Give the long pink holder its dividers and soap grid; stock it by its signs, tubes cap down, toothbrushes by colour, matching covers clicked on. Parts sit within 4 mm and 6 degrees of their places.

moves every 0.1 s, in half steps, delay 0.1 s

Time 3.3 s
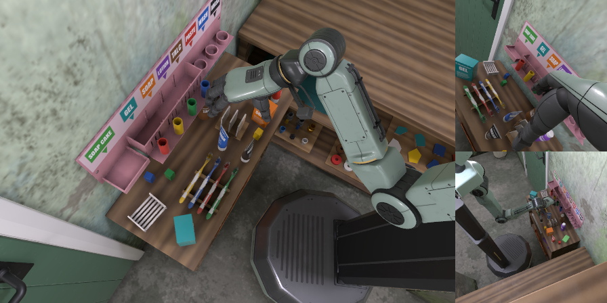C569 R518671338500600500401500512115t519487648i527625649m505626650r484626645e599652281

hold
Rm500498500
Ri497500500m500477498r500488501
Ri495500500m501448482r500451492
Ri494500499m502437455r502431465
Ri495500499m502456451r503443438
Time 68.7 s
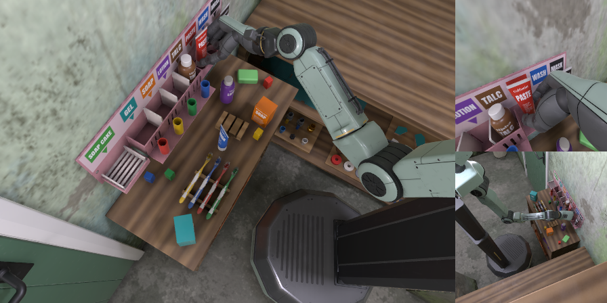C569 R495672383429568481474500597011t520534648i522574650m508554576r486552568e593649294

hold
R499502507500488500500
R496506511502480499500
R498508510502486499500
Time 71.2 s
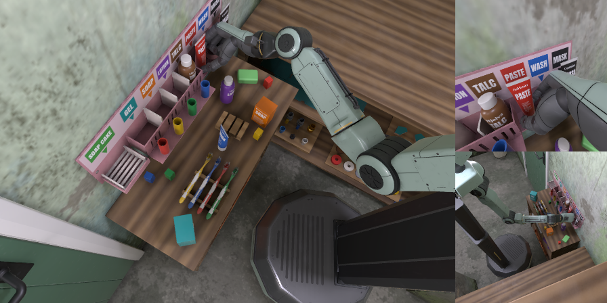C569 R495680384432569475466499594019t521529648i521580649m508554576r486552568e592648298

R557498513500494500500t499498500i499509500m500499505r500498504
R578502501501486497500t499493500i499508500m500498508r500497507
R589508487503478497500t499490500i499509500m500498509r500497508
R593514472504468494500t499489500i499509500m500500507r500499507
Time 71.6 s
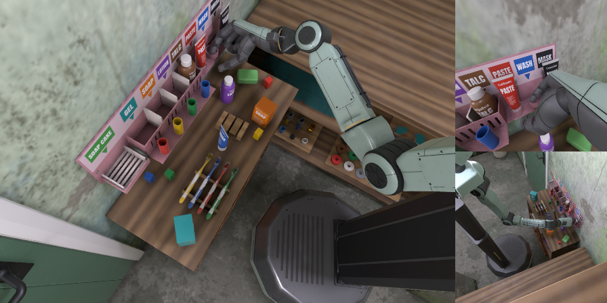C569 R511680385435570470457499590029t520523648i520590650m508552584r486548574e597649297

R593524463504464494500t499492500m500501505
R591534462504464494500r500500503
R587546464503464492500
R583554466501466493500m500500501r500500501
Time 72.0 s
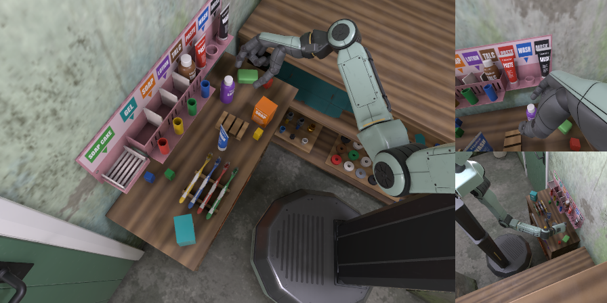C569 R529686377446574459437498578040t519516648i519597650m508552589r486548579e602650296

R572552469502470495500
R557542476502476495500
R539530484500484496500
R522518490501490497500
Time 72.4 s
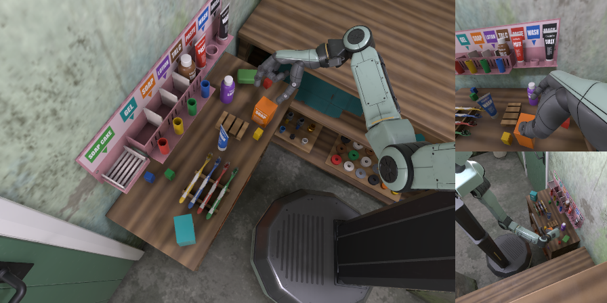C569 R544696371458576451423499564041t519515648i519597650m508552590r486548580e605649297

R509508496
R504502498499498498500
hold
hold
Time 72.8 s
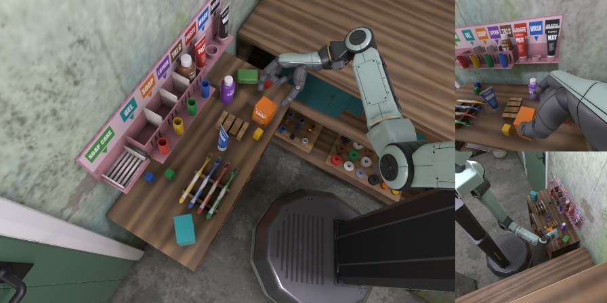C569 R547698370460577450421500562041t519515648i519597650m508552590r486548580e605649298

R495522494
R490544487
R489546485
R492536488t500502500i500498500
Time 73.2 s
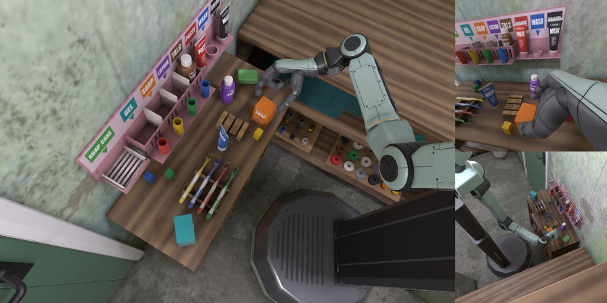C569 R545705368460576449421500562040t519515648i519597650m508552590r486548580e605649297

R497522493t500505500i500495500
R498512496
R499506498t500505500i500495500
R499504498i500496500
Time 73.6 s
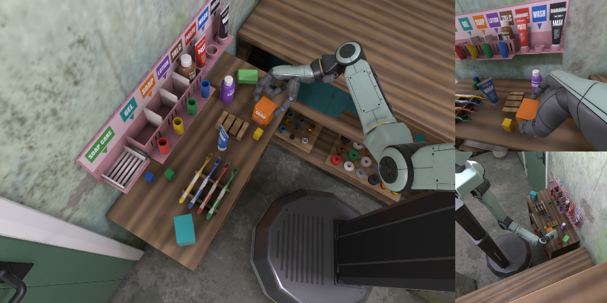C569 R544708367460576449421500562034t519519648i519592650m508552590r486548580e605650297

Rt500499500i500500501
Rt501503500i501496500m500500499r500500499
Rt501508499i501492499m500500496r500500497
Rt500511499i501489498r500500496
R500496500t500510499m500500496r500500496
R500470500t500512499i501488499m500500496r500500497
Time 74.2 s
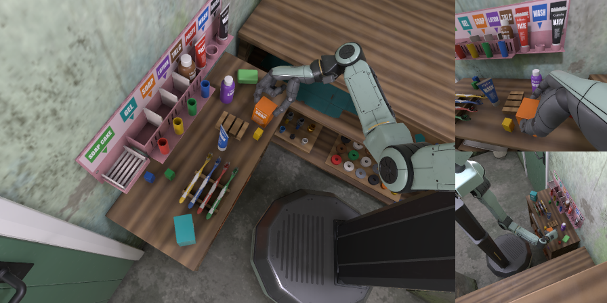C569 R544709367460577450421500562032t520521648i520590650m508552586r486548577e604650297

R497440499502502499500t501512499m500500496r500500497
R486422493502510499500m500500496r500501497
R472418482500520500500m500500496r500501497
R460424475498530501500m500500496r500501497
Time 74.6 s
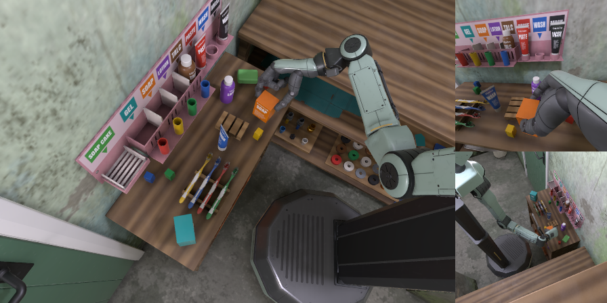C569 R543698366459577452424500564031t519521649i519590650m508552581r486549573e605651293

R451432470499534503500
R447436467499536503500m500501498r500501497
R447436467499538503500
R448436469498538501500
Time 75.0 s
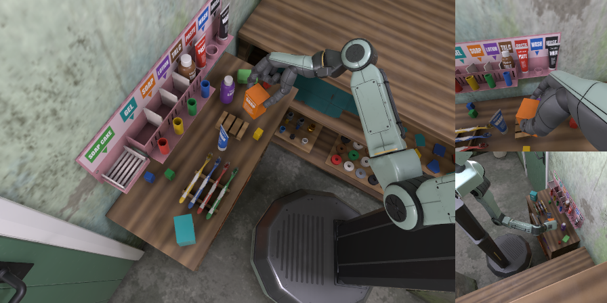C569 R531680360447577465445500584032t519521649i519590650m508553577r486550569e607653274

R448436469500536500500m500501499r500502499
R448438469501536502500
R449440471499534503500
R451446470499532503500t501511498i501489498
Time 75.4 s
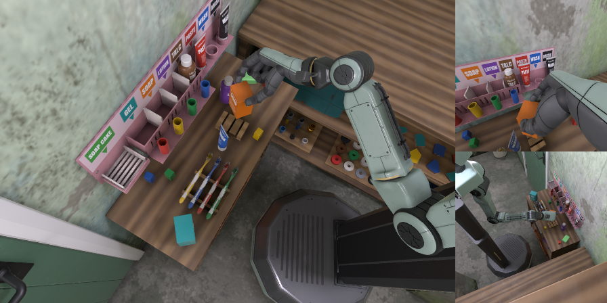C569 R520668354440577480467500595025t519525648i520585650m508554576r486552567e610653268

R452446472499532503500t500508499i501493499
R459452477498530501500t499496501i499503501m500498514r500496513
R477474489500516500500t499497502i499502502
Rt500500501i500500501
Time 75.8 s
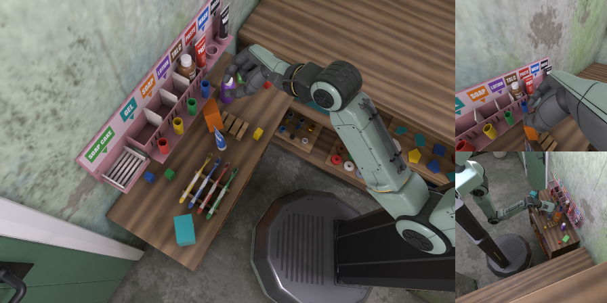C569 R510656349436577495491500600010t520535647i521576649m508553579r486550570e610653270

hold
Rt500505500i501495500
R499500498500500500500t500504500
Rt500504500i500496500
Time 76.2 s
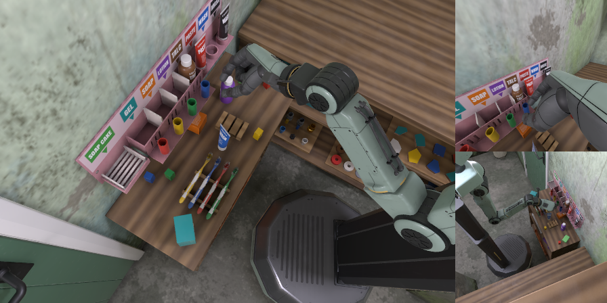C569 R509655349436577496493500600008t520536648i521574650m508552590r486548580e609653270

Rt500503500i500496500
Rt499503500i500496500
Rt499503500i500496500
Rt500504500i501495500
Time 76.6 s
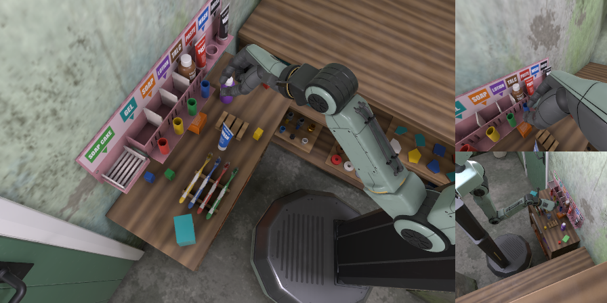C569 R509655348436577496493500600002t520540648i521570650m508552590r486548580e609653270

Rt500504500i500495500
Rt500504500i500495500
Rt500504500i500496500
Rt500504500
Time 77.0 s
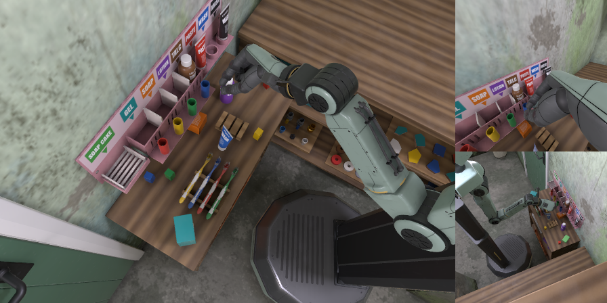C569 R509655348436577496493500600000t519545648i522564651m508552590r486548580e609653270

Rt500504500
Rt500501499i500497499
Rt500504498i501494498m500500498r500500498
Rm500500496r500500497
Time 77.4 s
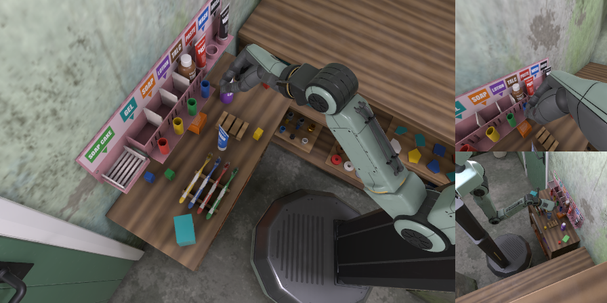C569 R509655348436577496493500600000t519547649i522563651m508552590r486548580e609653270

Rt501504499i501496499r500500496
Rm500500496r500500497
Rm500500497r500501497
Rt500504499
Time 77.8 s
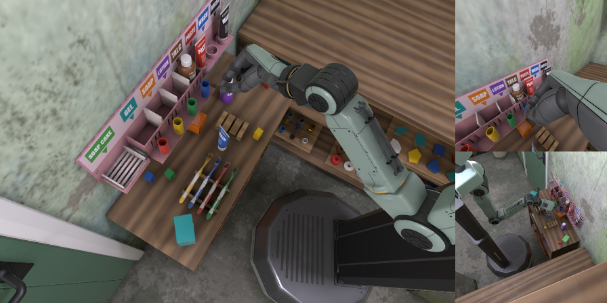C569 R509655348436577496493500600000t520547648i523562650m508552584r486548575e609653270

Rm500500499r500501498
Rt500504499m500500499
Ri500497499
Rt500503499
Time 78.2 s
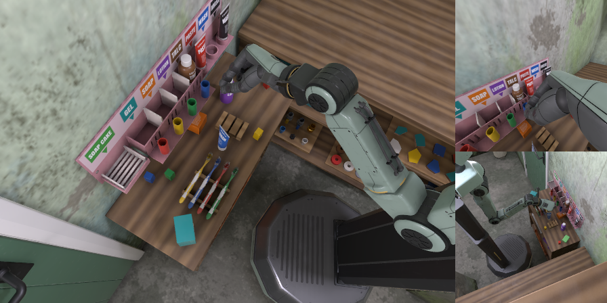C569 R509655348436577496493500600000t519547648i523562650m508552583r486549573e609653270

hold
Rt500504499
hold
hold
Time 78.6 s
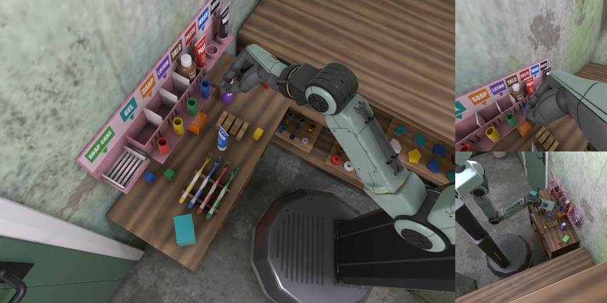C569 R509655348436577496493500600000t519546649i523561650m508552582r486549573e609653270

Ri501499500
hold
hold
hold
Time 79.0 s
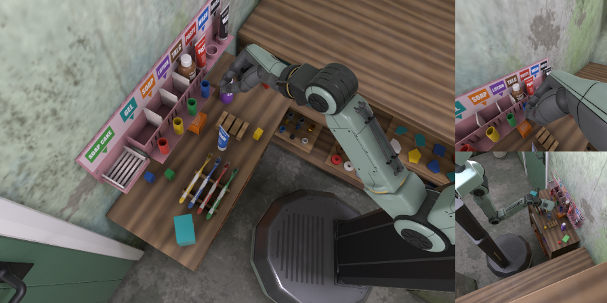C569 R509655348436577496493500600000t519546649i523562650m508552582r486549573e609653270

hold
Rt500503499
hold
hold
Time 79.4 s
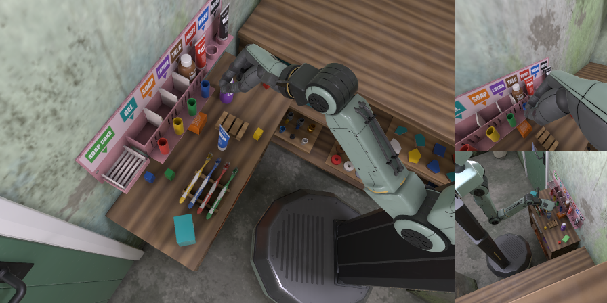C569 R509655348436577496493500600000t519547649i523562650m508552582r486549573e609653270

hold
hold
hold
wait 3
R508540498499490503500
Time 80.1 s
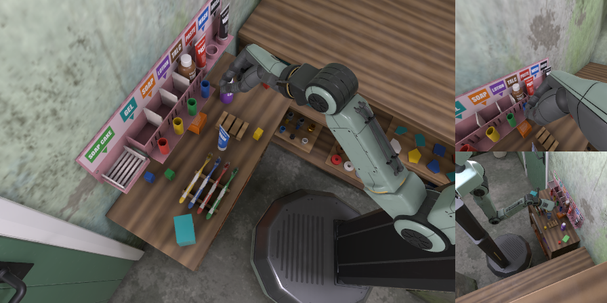C569 R509655348436577496493500600000t519547648i523562650m508552582r486549573e609653270

R515582495498480505500t500498499i499503500m500500501r500500501
R521598493497478508500t500487500i498517502m500500504r500499504
R522598494497478508500t500478501i497524501m500500506r500499506
R520598495499476507500t500480500i498520499m500500506r500499505
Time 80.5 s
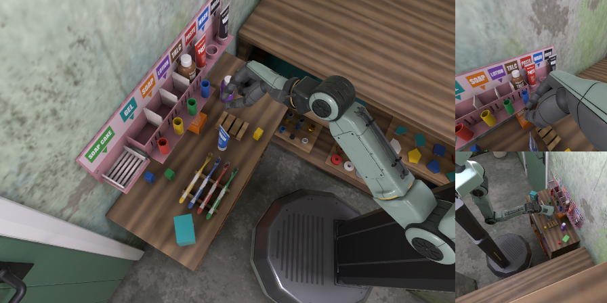C569 R512675347434574484477501597011t519535649i521577652m508552586r486548577e615652263

R519598493499476507500t500489500i498512499m500500503
R519598493498478505500i499505499
R519594493498480505500
R515576495498482505500
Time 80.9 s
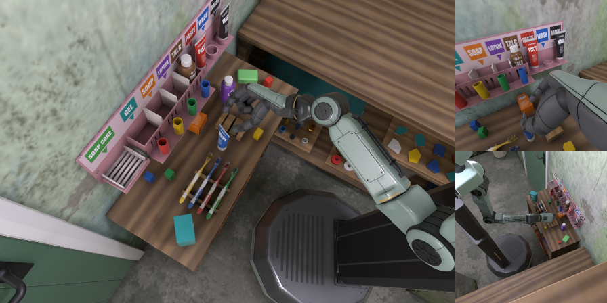C569 R516696345435570471460500592028t519524649i520588650m508552589r486548580e614652262

R512556497500486504500
R506534499501492502500t500501500
R504518498500496500500
hold
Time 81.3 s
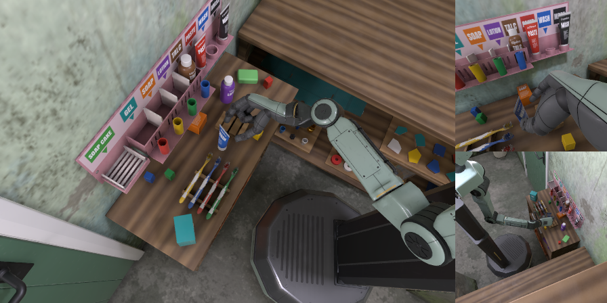C569 R518705344435568466453500588027t519524649i520589650m508552589r486548580e612652264

hold
R500500500
hold
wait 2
R491522495500494500500
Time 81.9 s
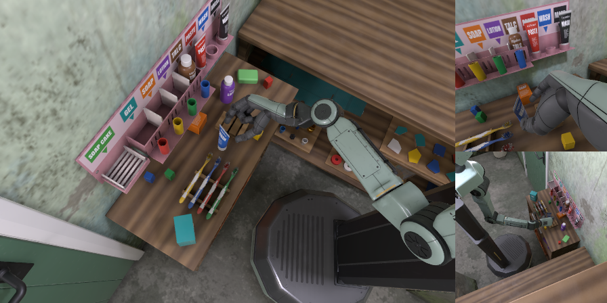C569 R518705344435568466453500588027t519524649i520589650m508552589r486548580e612652264

R483544492499488498500
R479552492499486498500
R479550492500486500500
R483544492500488500500
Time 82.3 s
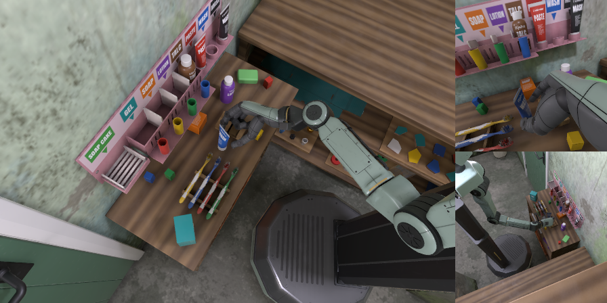C569 R515714342439569460446500584027t519524649i520589650m508552589r486548580e609653269

R488536492500490500500t500502500i499499500
R491522495t500505500i500496500
R496510500i500495500
R500506500t500504500i500495500
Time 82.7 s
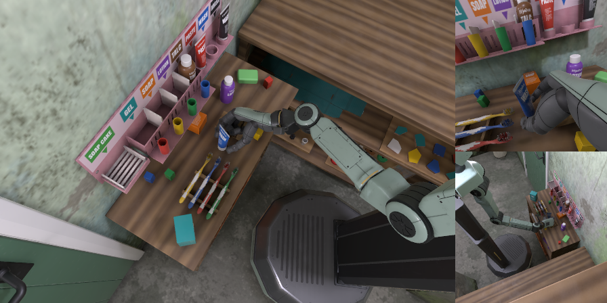C569 R512721341441568456441500580023t519528649i520586650m508552589r486548580e606653274

R499504498t500504500i500495500
Rt500504500i501495500
Rt500504500i501495500
Rt500504500i501495500
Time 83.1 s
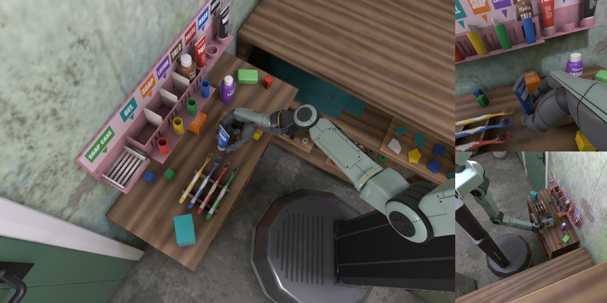C569 R512721341441568457441500581015t520532649i520581650m508552589r486548580e606653275

Rt500501499i500498499
R500494500t500505498i500494498m500500498r500501498
R500468500t501510497i501490497m500500496r500500496
R502440504500502500500t501511497i502489497
R503428516500512500500t501511498m500500496r500500497
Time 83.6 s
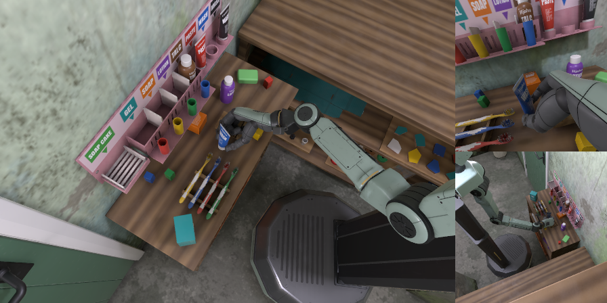C569 R512718341441568457441500581013t520533648i520578650m508552587r486549577e607653273

R504428531500524500500m500500496r500500497
R504436542500532500500m500500496r500500497
R504444547500536500500m500500496r500501497
R504446547500536500500m500500496r500501497
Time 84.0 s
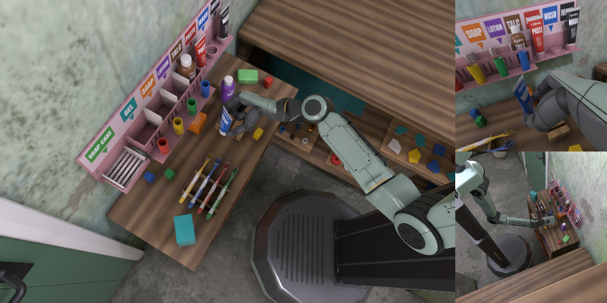C569 R513703347435569467455500589013t520534648i521578650m508552582r486548573e610653268

R503446549500536500500
R502446547501538502500m500501497r500501497
R504446547501538502500
R504446547500538500500
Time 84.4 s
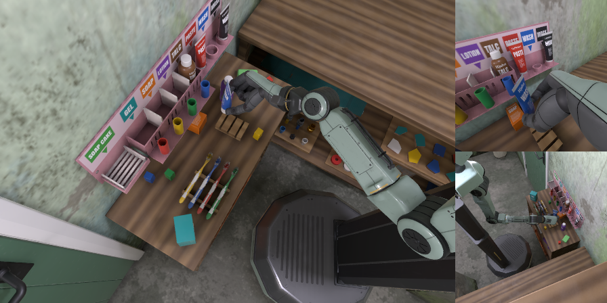C569 R513691359429569486482500598013t520534648i521578650m508553578r486550570e611653267

R500448548500538500500m500501499r500502499
R499450549500538500500
R495452551500538500500
R490456555500538500500
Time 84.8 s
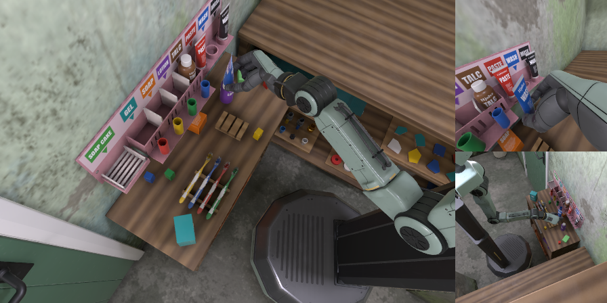C569 R514679371427568507510500599014t520534648i521578650m508554576r486552568e609653270

R483460559500538500500
R471470566500538500500
R459484569502536499500
R458498557502526499500
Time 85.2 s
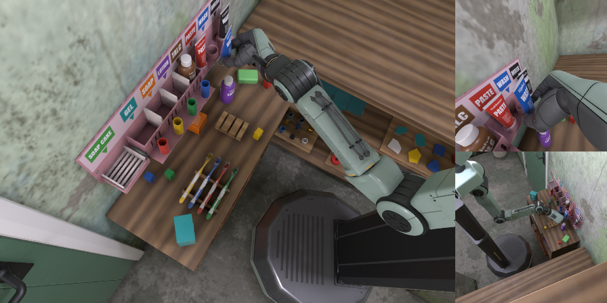C569 R509670387433568530541500591014t520534648i521578650m508554576r486552568e596651284

R465508538500514500500
R478510519
R490506507500502500500
hold
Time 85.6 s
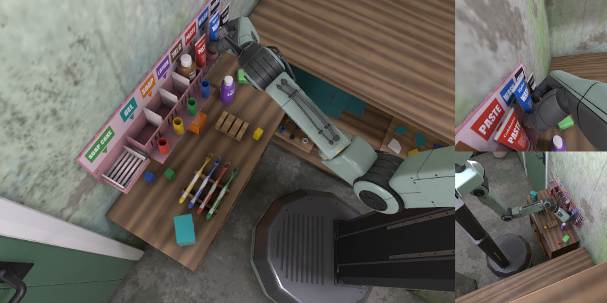C569 R502672395436568537550500587014t520534648i521578650m508554576r486552568e589650289

hold
R500502500
hold
R500502500497500499500
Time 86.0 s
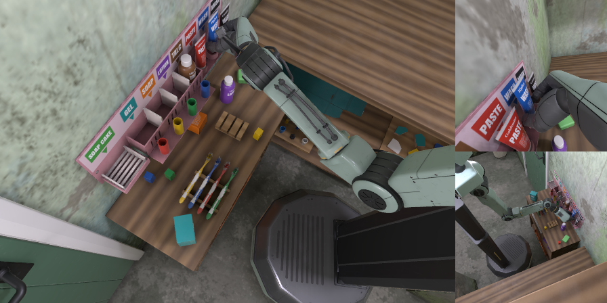C569 R502672395437568537550500586014t520534648i521578650m508554576r486552568e589650289

R499506503494498501500
R500516504494498501500t502511498i501490498
R499524503
R500526500
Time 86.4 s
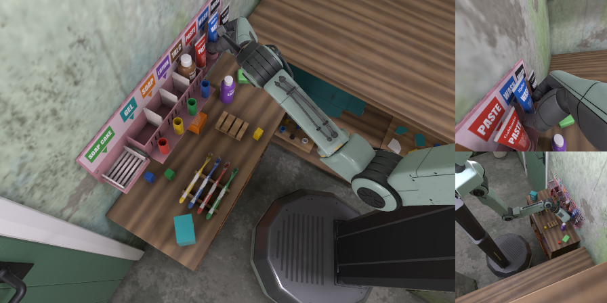C569 R502674395436569534550503587014t520534648i521578650m508554576r486552568e588649290

R499526498
R501520497
hold
R500502500
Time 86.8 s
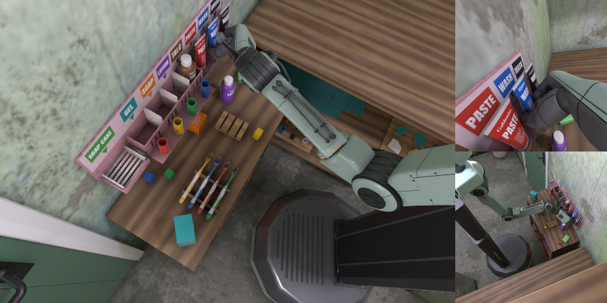C569 R502679395436569534549503587013t521534649i521578650m508554576r486552568e589649289

hold
hold
Rt500505499i500495499
Rt499500500i500500501
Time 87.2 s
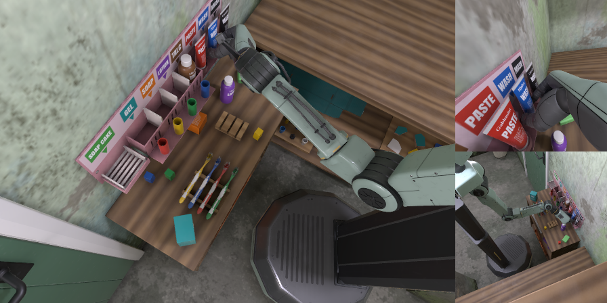C569 R502679395436569534549503587013t521534649i521578650m508554576r486552568e589649289

Rt500499500i500501500
hold
Rt500499500i500501499
R500500500t500499500
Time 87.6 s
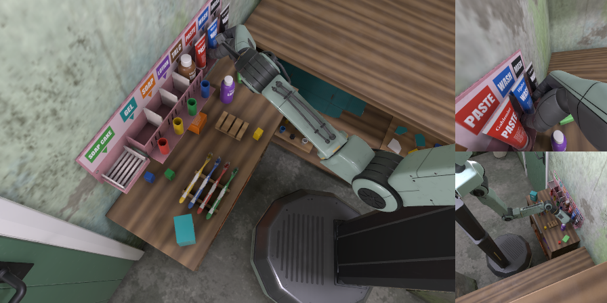C569 R502680395436569534549503587016t521532649i521580650m508554576r486552568e589649289

Rt500496500i499505500
Ri499504500
Rm500499506r500498505
Rt499499500m500498509r500497508
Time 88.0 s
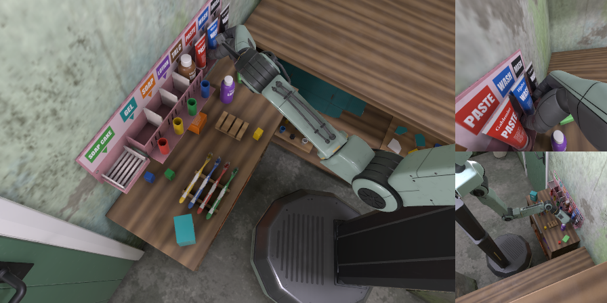C569 R502680395436569534549503587021t520529649i520584650m508554576r486552568e589649289

R511498495m500498509r500497508
R526498486r500499506
R542502472t500497500i500502500m500500503r500500504
R553506458t500494500i500506500m500500503
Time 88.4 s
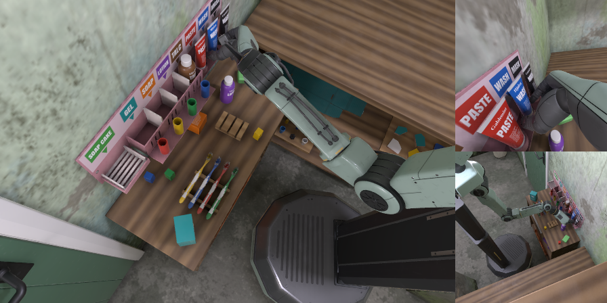C569 R505680394436569534549503587021t520528649i520585650m508552586r486549577e591650288

R546520443502498499500t500491500i500509500r500500501
R525538431t500490500i500510500m499501502
R503552426499496498500
R486560427501494497500i500503500
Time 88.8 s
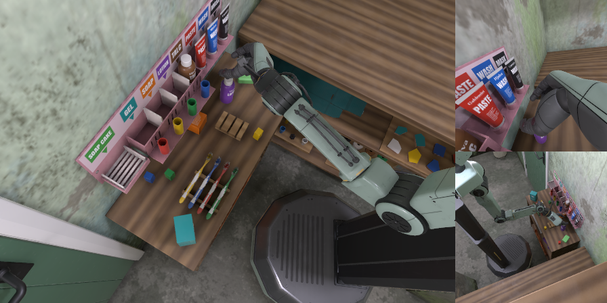C569 R514686379436570534549502587037t519518649i520596650m508552589r486549579e604653275

R474564430
R469564433499496498500
R462562436499494498500
R453562442499494498500
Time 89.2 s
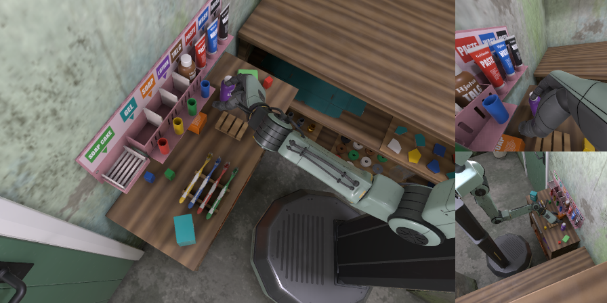C569 R509698366437570532546501589040t520516649i520597650m507553590r486549579e606653273

R449552457
R451536479500496500500
R460522494
R477512498499498498500
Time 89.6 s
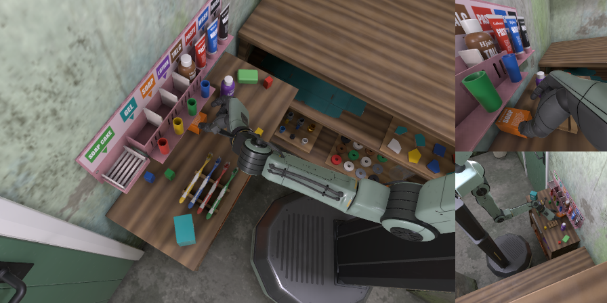C569 R498709356436570531543500590040t520515649i520597650m507553590r486549579e601652275

R491504500
hold
R500498500
hold
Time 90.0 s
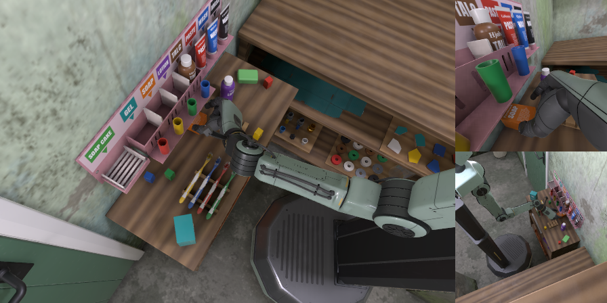C569 R495711356436571530543500590040t520515649i520597650m507553590r486549579e598652276

hold
R493522503
R485542507502500499500
R483544506
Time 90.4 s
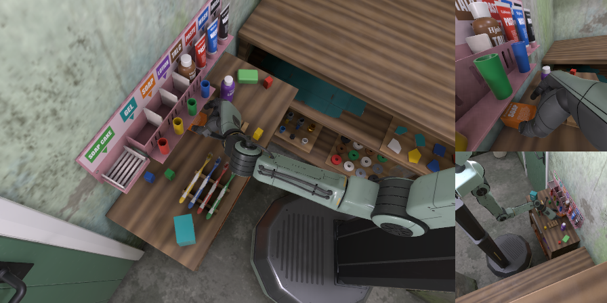C569 R494714357436571530543500590040t520515649i520597650m507553590r486549579e597652277

R486538504502500499500t500503500i500498500
R493524503t500506500i500495500
R498510501
R500504500t500504500i500495500
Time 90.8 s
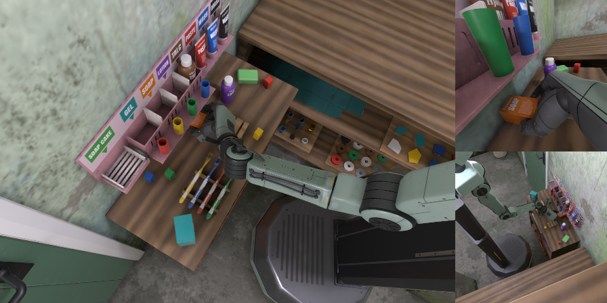C569 R492721358437571531543498590035t520519649i520594650m507553589r486549579e591651279

Rt500504500i500495500
R498502501t500502500i500497500
Rt501509499i501491499m500500497r500500498
R500502500t501516497i502484497m501500496r500500496
